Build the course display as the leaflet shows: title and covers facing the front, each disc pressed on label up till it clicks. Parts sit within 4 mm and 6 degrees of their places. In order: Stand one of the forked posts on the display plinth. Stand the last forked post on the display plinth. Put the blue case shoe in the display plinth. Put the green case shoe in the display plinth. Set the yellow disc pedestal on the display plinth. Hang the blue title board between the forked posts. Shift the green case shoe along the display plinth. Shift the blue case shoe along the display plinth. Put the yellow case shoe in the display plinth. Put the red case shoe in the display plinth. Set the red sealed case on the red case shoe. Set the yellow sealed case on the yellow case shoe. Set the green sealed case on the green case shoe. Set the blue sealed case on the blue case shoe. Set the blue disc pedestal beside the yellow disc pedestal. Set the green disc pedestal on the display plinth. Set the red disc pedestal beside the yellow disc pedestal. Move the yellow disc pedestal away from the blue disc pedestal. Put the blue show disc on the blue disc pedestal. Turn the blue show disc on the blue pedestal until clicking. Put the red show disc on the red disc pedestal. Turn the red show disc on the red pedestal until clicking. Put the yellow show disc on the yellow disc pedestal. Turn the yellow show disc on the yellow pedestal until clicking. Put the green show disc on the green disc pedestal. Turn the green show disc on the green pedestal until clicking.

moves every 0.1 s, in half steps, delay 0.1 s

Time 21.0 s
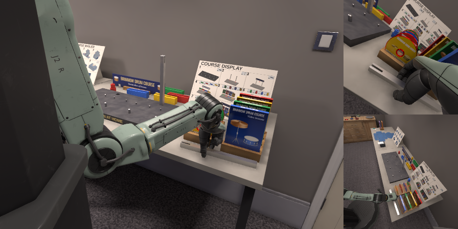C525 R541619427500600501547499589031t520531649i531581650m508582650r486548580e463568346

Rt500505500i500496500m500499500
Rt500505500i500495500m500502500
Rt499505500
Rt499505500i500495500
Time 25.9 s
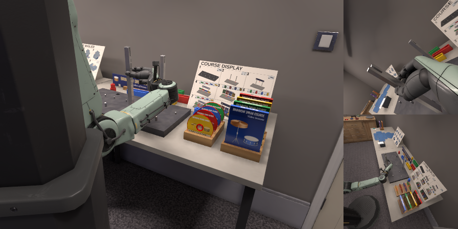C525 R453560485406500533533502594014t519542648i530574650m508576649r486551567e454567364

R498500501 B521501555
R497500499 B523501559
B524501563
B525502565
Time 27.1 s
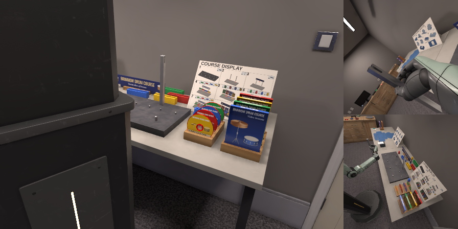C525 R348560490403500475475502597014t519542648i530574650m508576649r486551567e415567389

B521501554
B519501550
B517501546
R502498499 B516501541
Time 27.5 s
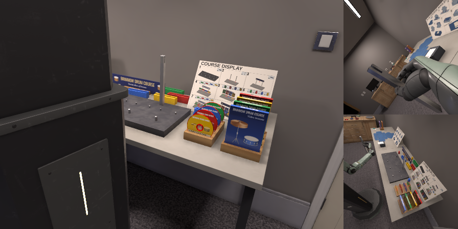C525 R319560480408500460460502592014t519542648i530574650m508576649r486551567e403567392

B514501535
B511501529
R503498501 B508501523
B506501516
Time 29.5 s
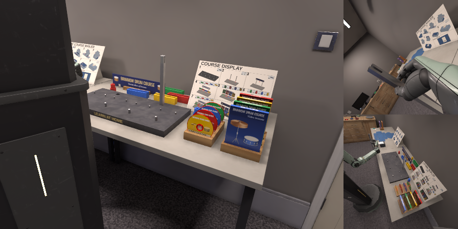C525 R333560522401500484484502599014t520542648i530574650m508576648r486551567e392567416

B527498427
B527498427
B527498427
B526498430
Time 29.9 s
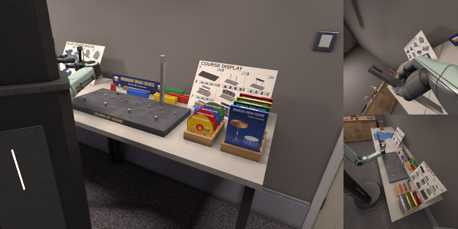C525 R359560543400500506506502600014t520542648i530574650m508576648r486551567e395567427

B525498432
B524498435
B523498440
B522498444
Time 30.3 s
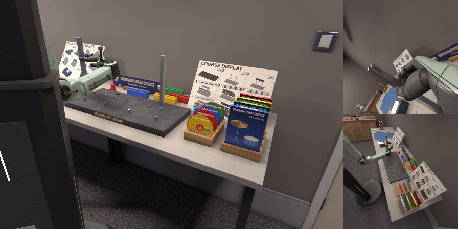C525 R388560558403500525525502597014t520542648i530574650m508576648r486551567e400567437

B520498449
B517498456
B515498462
B513499468
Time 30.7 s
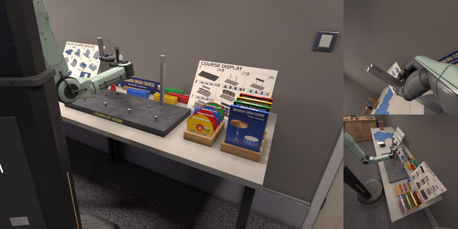C525 R411560565408500539539502592014t520542648i530574650m508576648r486551567e404567444

R497498499 B510499475
B508499482
B505499487
R497500499 B502499494
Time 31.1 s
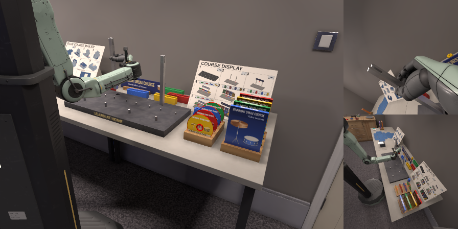C525 R422560568411500546546502589014t520542648i530574650m508576648r486551567e406567446

hold
R499498498
hold
hold
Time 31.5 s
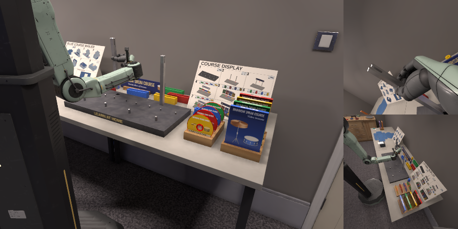C525 R423560567412500547547502588014t520542648i530574650m508576648r486551567e406567446

R503510503 B500500500
R506520504
R508524503
R505524502
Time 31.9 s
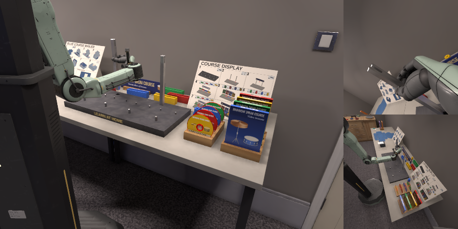C525 R424563568412500547547502588014t520542648i530574650m508576648r486551567e407567447

R503520501t503528489i498481493
R500512500
R500506500
hold
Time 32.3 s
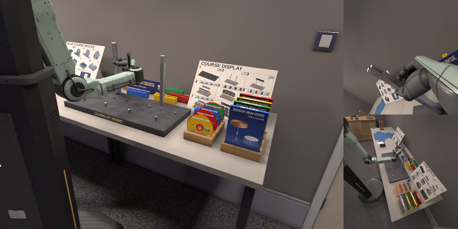C525 R424566568412500547547502588014t519542648i530574650m508576648r486551567e407567447

hold
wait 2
R498500501498502501500
R497500499497504503500
R497500499497504503500
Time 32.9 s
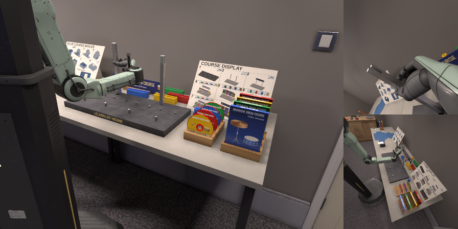C525 R424567569412500548547503588014t519542648i530574650m508576648r486551567e407567447

R498500501497504503500
R500498500497502503500
R500498500497502503500
hold
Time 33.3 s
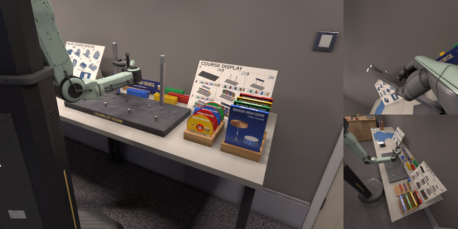C525 R424566569413499549549506587014t519542648i530574650m508576648r486551567e406567446

hold
hold
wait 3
R501502497502498499500
R501506497
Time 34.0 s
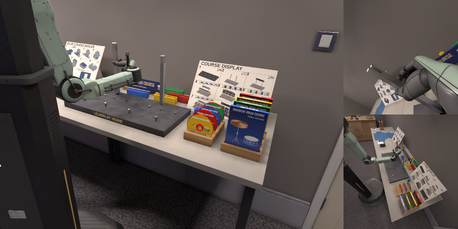C525 R424567569413498550550507587014t519542648i530574650m508576648r486551567e406567446

R500508500
R500510500
R500510500
R500510500
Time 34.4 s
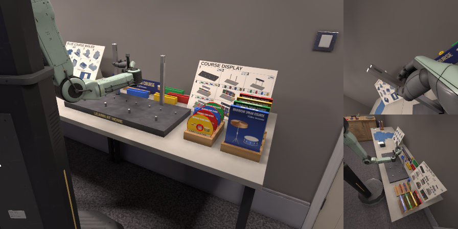C525 R424569568413498549549506587014t519542648i530574650m508576648r486551567e406567446

R500510500
R500512500
R500512500
R500510500
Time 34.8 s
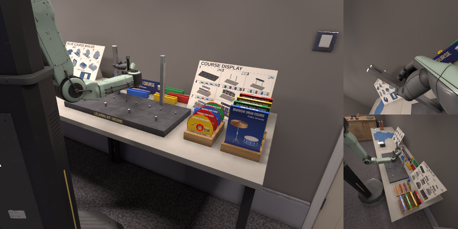C525 R424571568413498549549506587014t519542648i530574650m508576648r486551567e406567446

R500510500
R500510500
R499510498
R499510498
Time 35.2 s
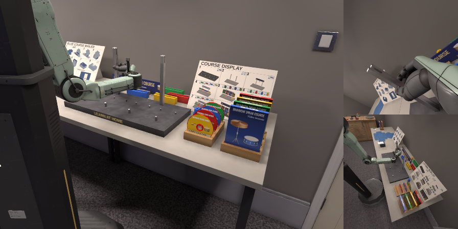C525 R424574568413498549549506587014t519542648i530574650m508576648r486551567e406567446

R500510500
R500506500
hold
hold
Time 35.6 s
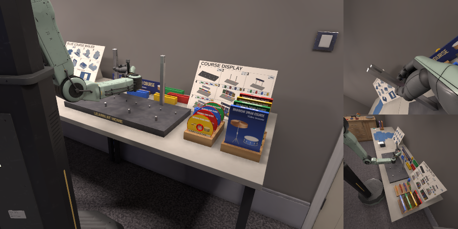C525 R424575568413498549549506587014t519542648i530574650m508576648r486551567e406567446

hold
R500504500t502516495i499489497m500493498
Rt500501500i500499500m500499500
R500506500t500499500i500501500m500501500
hold
R499504503t499500499i499501499m500501499
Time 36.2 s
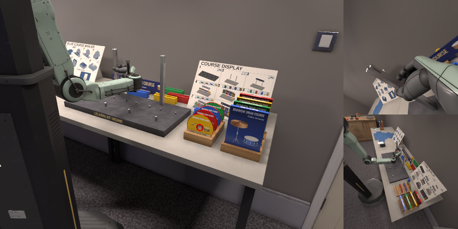C525 R424576568413498549549506587018t520539649i531576650m508577649r486551567e406567446

R501502502i500501500m500501500
R512498492t499496500i500505500m500505500
R525494486t500489500i500508500m500509501r500498505
R530496484t500486500i500510500m500512501r500499506
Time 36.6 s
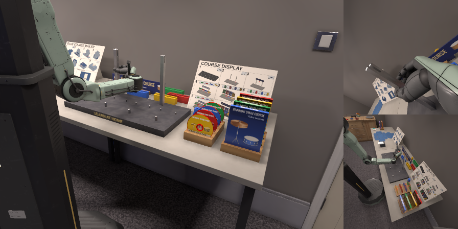C525 R426576567413498549549506587026t519535649i531580650m508582649r486551568e407567446

R533500485497500495500t500486500i500511500m500512501r500499506
R533508496493498479500t500489500i500509500m500511500r500499507
R535512510486496465500m500506500r500499506
R537518523479494450500m500502500r500499505
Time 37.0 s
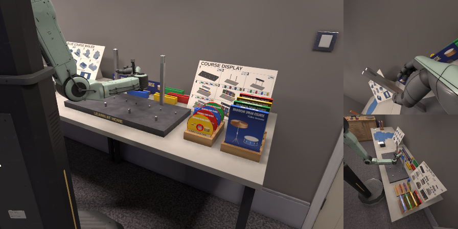C525 R434578566413514548549504587054t519521649i530592650m508595650r486549577e411566449

R539526533474494439500m500499500
R533534542472494434500m500498500r500500502
R526540552469494433500m500498500r500500501
R519548555469494433500m500498500
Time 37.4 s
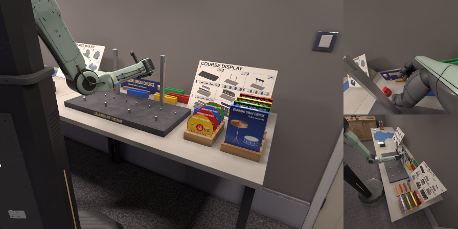C525 R442587574429561536545500589055t519519649i530592650m508594650r486549580e417562459

R514550555472494436500
R509548549475494441500
R505544540479494450500
R501538530485496463500
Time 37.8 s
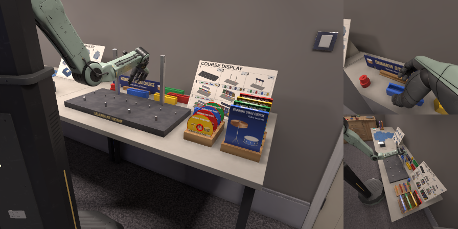C525 R446599584460590518540500592054t519519649i530592650m508593650r486549580e417557471

R498532521488498475500
R498524510493500485500
R498518501
R499510498
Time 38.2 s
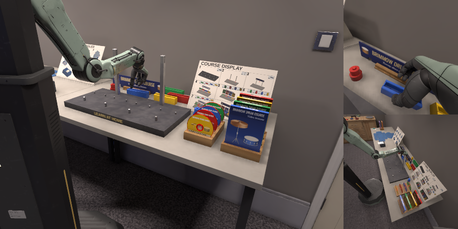C525 R447605587471595512539500592054t519519649i530592650m508593650r486549580e416556474

R500502500502500499500
hold
hold
hold
R500514500t500503500i500497500m500497500
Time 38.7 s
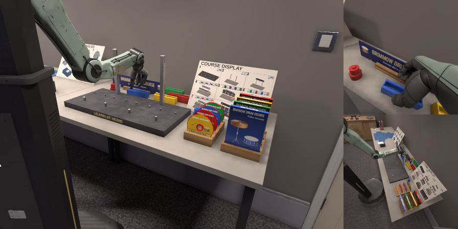C525 R447605587472595513539500592054t519519649i530592650m508593650r486549580e416556473

R500528500t500505500i500495500m500495500
R500534500
R500534500t500504500i500495500m500495500
R499530498t500504500i500495500m500495500
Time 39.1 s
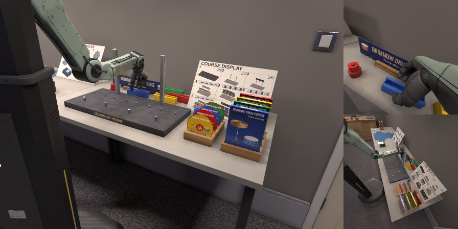C525 R447611587472595512539500592045t520523649i530588650m508588650r486549580e416556474

R499522498i500495500
R500512500t500504500i500495500m500495500
Rt500504500i500495500m500496500
Rt500504500i500495500m500495500
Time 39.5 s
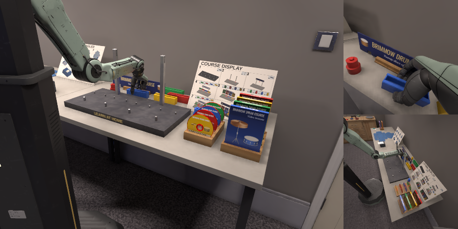C525 R447615587472595513539500592036t520527649i530582650m508583650r486549580e416556474

Rt500499500i500499500m500499500
Rt500507499i500497499m500498499r500500499
Rt501515497i499494498m500495498r500500496
Rt502522495i499491498m500492497
Rt502520495i499491498m500491497r500500496
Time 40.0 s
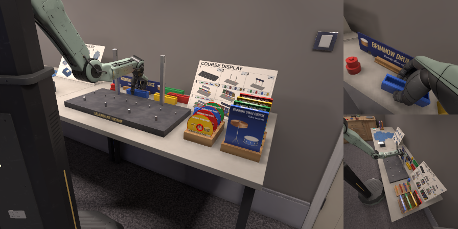C525 R447615587472595513539500592032t520530649i531580650m508581650r486549577e416556474

R500496500t502520495i499489497m499490497r500500497
R501480497i499488497r500500497
R501464493r500501497
R505456473r500501497
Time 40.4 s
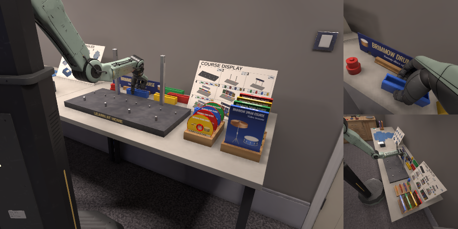C525 R447613586472595513540499592031t520530649i531579650m508580650r486549573e415556473

R510452451
R518454424501502502500r500501497
R523458401
R525464387499504503500
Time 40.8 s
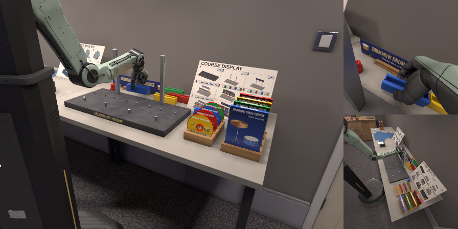C525 R450603573472595514541499591031t520530649i531579650m508580650r486550570e413562461

R527468382496506502500r500501498
R528480379496506502500
R529494381496506502500
R529506381496504502500
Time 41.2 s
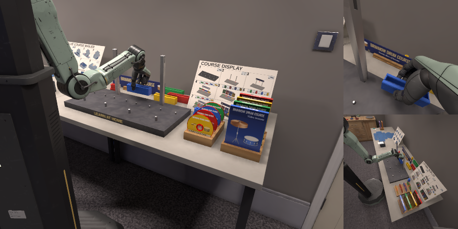C525 R455597548472595515545499589031t520530649i531579650m508580650r486551568e407567445

R529512381496502502500
R531516380
R530518383497500499500
R525518396
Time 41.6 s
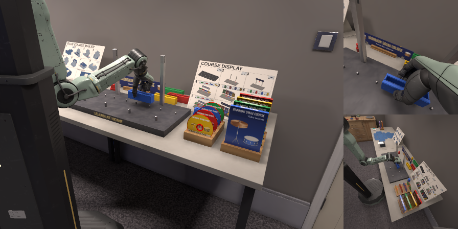C525 R462599521472595515547500588031t520530649i531579650m508580650r486551567e400570433

R522518413
R516516435498500501500
R509516458
R505516478
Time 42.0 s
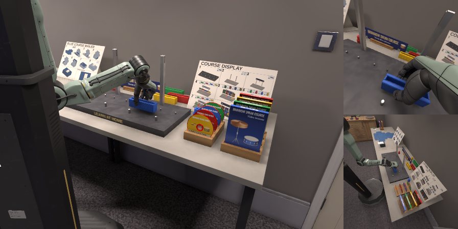C525 R466603505472595515547500588031t520530649i531579650m508580650r486551567e396570430

R502512495
hold
hold
hold
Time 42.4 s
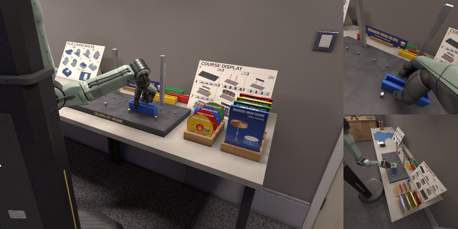C525 R466605503472595514547500588031t520530649i531579650m508580650r486551567e396570430

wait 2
R501502502501502497500
R502504504500506496500
R501512502
R500516500
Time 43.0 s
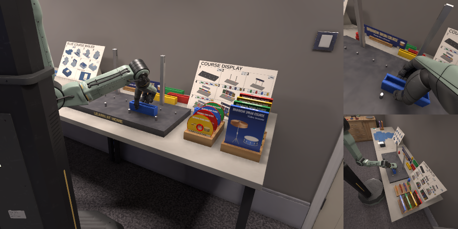C525 R466606504474595515549500587031t520530649i531579650m508580650r486551567e395570429

R500512500
hold
hold
Rt501510498i499495499m500495499
